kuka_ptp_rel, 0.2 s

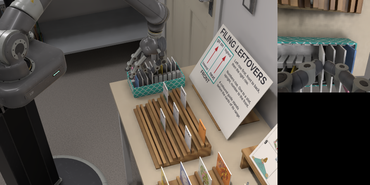R joints -94 61 -46 94 33 67 139, 319 489 903, -8 -9 -99, -65 -75 12, 0, tips 0 -13 175, 30 95 176, 0 9 178, -30 98 175. Torso joints 858. Base. Camera 1039 -619 1946, -43 61 -67, 84 54 -5

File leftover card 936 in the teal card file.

PTP_REL {A1 0.51, A2 1.08, A3 0.65, A4 -0.47, A5 0.92, A6 -0.82, A7 -0.03}
